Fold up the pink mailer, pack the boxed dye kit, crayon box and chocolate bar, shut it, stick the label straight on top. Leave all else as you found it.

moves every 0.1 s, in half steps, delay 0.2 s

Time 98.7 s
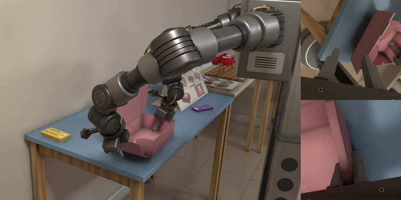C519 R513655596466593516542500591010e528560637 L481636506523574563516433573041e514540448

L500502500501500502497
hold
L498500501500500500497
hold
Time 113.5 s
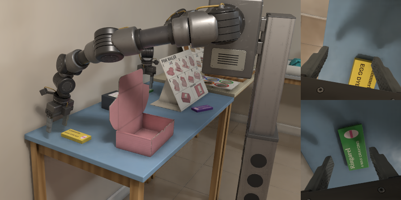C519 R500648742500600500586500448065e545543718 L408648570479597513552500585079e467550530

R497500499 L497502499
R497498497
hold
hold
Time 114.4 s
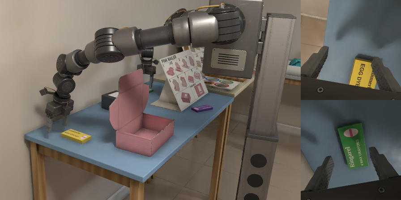C519 R499648742500600500586500448065e545543718 L407648570479597513552500585079e467550530

R507518497500502500500 L585524500489500481497
R505518498 L552534499493500488500
R504518498 L517532499498502495496
R502522499 L502528499
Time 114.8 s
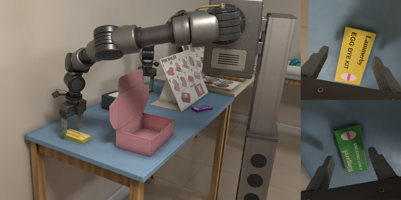C519 R501652741500600500585500448062e545545717 L426650569493600504553500585079e466548529

R502522499500500500477 L500524500500500500478
R502514499
L500504500
hold
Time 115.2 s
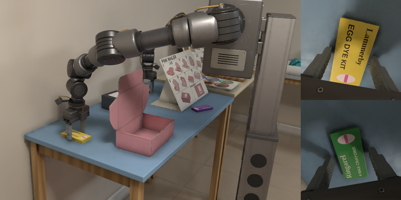C519 R501656741500600499585499448062e545549716 L428656569496600503553500585060e468553532

hold
L499502498500500500494
R500492500500500500494 L499494498
R499450498 L499456494
R494406492 L497416488500496500500
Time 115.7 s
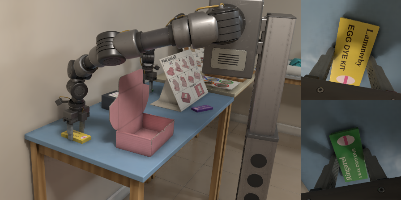C519 R501657741500600500585500448043e545549716 L428656570496600503553500585056e468553532

R482390469 L494412467500476500500e479434448
R469404444500498500500e494430507 L493440444499454498500
R456420425 L486462429501442497500
R447432414499498498500 L481472421502438499500
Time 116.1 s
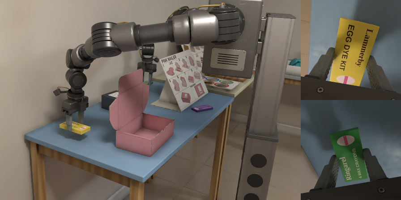C519 R499641738500600500585500448043e548538721 L427643566495600502547501588056e465543524

R446442406499498498500 L482476418500436500500
R450450402 L484474420500436500500
R460464393500498500500 L494474422500436500500
R466478388 L505478426500436500500
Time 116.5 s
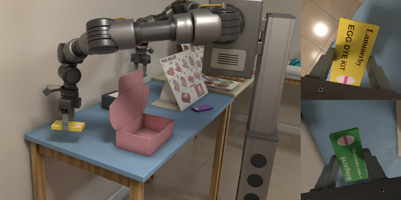C519 R489626721500600500586500449043e543527718 L424637550495600501504500600056e464540510

R468488383500498500500e454492459 L520484430497436499500
R470492382499498498500e448492455 L535490436499436498500
R472492381e447498449 L553496442500436500500
R478494381498498501500e451502449 L563498444500436500500e523494424
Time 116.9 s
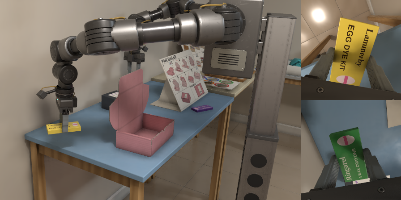C519 R481621698500600501586501450043e534525711 L425632534495600498457500590056e466539496

R497502383498496501500 L569498448500436500500e520488437
R520512386 L569498454499440498500
R547524398500498500500 L544498472499462498500
R568532411500498500500 L518500490
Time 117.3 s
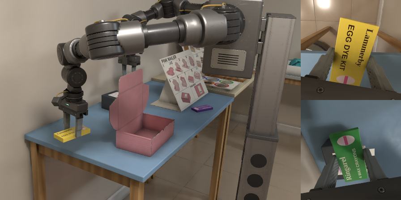C519 R477620672500600500587500451043e524525701 L437631522496600496421499561056e470538480

R578538420
R581538421497498499500 L499500503500500500500
R583538420e479532468
R576534425500498500500e478530464
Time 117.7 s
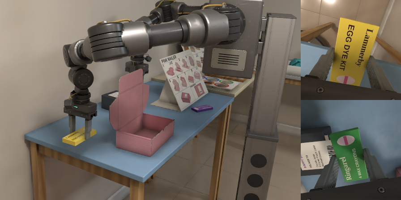C519 R489626652500600500588500452043e521531697 L443631519498600495412500547056e473538475

R546520451
R518506481
hold
hold
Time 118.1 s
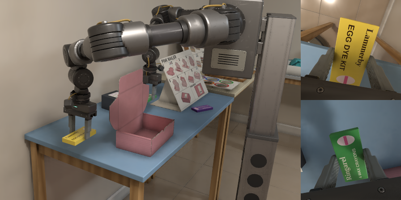C519 R504633637499600500589501453043e517537690 L442631518498600495411500546056e473538475

hold
hold
hold
R500500500 L502498499
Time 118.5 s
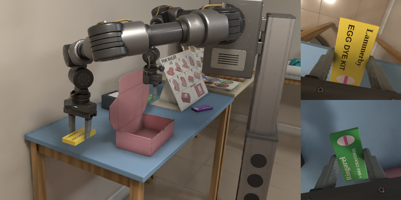C519 R504633638500600500589500453043e517538690 L442631519498600495411500546056e473538475

hold
hold
hold
hold
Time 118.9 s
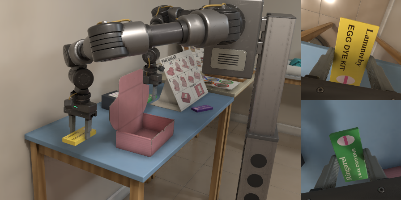C519 R504633637500600500589500453043e517538690 L443631519498600495411500546056e473538475

B496500502
B484500506
B469500513
B457499520
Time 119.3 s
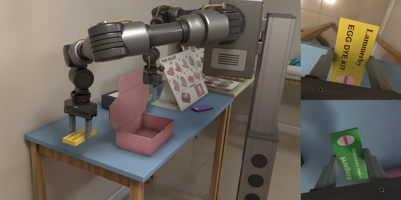C519 R505633637500600500589500454043e517538690 L443631518498600495411500546056e473538475

B450499524
R510494493 L512494493 B452499521
L502498499 B460499517
L492504506 B474499511
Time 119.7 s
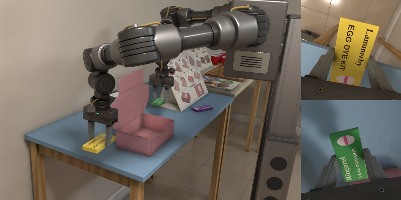C519 R521633627500600500591500458043e528538682 L466631505498600495409500542056e494538464

hold
hold
hold
hold
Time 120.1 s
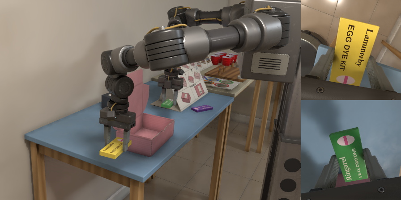C519 R528633622500600500592501461043e535538676 L476631498498600495408500539056e510538457

R506496499
hold
hold
hold
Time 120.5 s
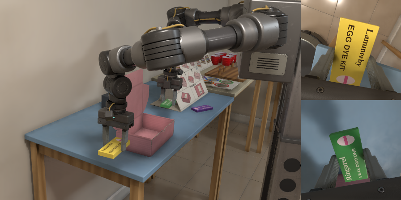C519 R528633622500600500592500461043e536538676 L476631499498600495408500539056e509538458

hold
hold
L519498544e482490530
L537498589500502500500e470484555
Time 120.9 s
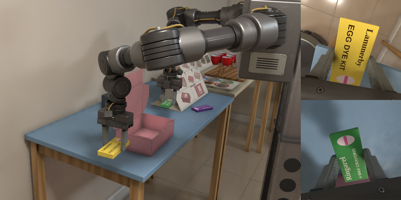C519 R527633623500600500592500461043e536538676 L475631499498600495408500539056e509538458

L543498612e464484573
L542500610e467492578
L543500608500502500500e469496584
L544500605e471490594
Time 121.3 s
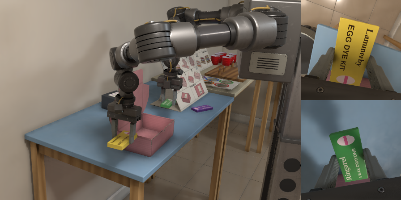C519 R528633623500600500592500461043e536538676 L483631517498600495408500540056e504536468

L541498604502502499500e476490596
L543498608
L543500608500502500500
L543500608e493488612
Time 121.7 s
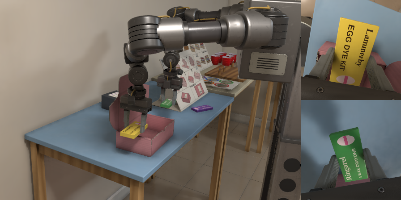C519 R528633622500600500592500461043e536537676 L492631540498600495409500541056e498534487

L543500608500502500500e500488618
L539504599e507504606
L533536580502502499500e512532582
L522570554
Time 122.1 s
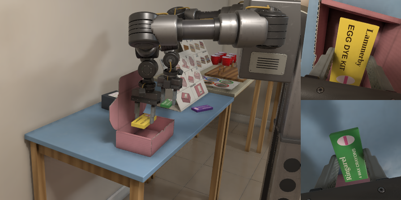C519 R527633623500600500592500461043e536538676 L501631563497600495409500542056e496533511

L509598525
L501604506
L501582497
L501544497501500502517
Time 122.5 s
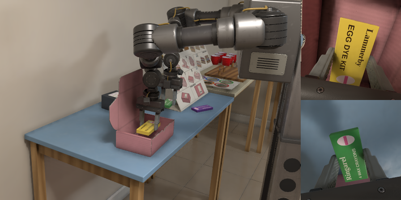C519 R528633623500600500592500461043e536538676 L505647573498600495410500543056e500544524

L499518498
L499506498
hold
hold
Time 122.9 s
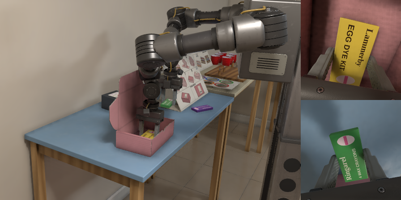C519 R528633622500600500592500461043e536538676 L505656573498600495410500543066e502552526

hold
L500490500
L500446500
L498402495500500500493
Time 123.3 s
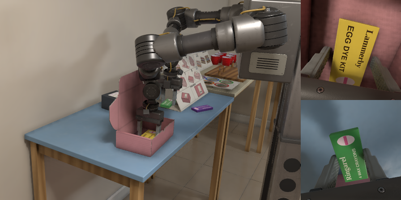C519 R528633622500600500592500461043e536538676 L505656573498600495410500543073e502553526

L492392471505500496500
L486412438512500493482
L478446409519500489500
R505498491 L471476390523500488489
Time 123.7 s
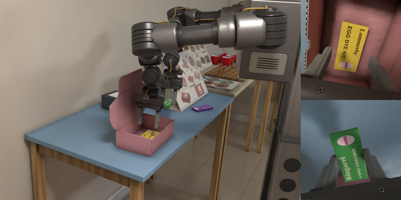C519 R528633623500600500592500461043e536538676 L503638569499600498410500543059e498542520

R531488467 L468490383525500487500
R550480439500502500500e470476441 L470492382525500487489
R514486417e460470413 L472490386525500487500
R463498405500502500500 L469488385525500487487
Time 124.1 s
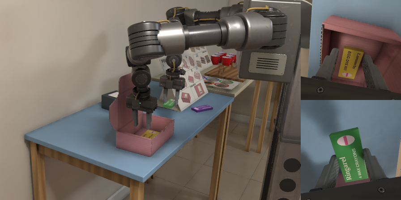C519 R532632618500600500592500461043e535538674 L497632546507599515410500543037e499538485

R432506399499504498500 L459486391527500486500
R425508400 L445480409528498485500e543488424
R426506401 L427466462528498485500e506486484
R430506404501502502500 L411450522527500486500
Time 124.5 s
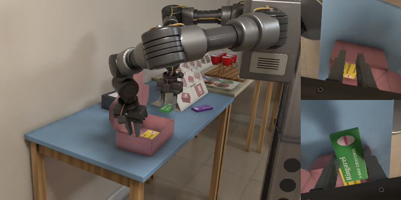C519 R524631598501600500591500459043e527535655 L490629522517593533410501543020e509537457

R428506405 L403444558525500487500
R432506410499502503500 L402446569523500488500
R457502442 L403450569525500487500
R484500479 L410452564524498490500e456496633
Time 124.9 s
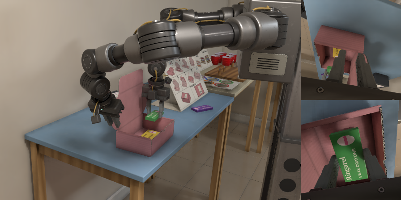C519 R509633577501600501591500457043e524537632 L471619527526582551410502543020e506534462

L444466542513498494500e476494589
L481486517504500498500
hold
L500500496
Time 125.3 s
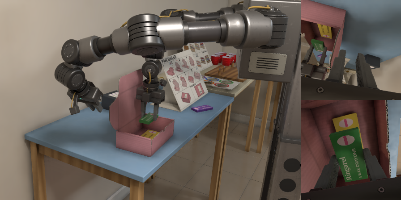C519 R505633572500600500590500457043e525537623 L456611537531573561410502543020e498533486

hold
hold
R500500504
R502500505 L502500504
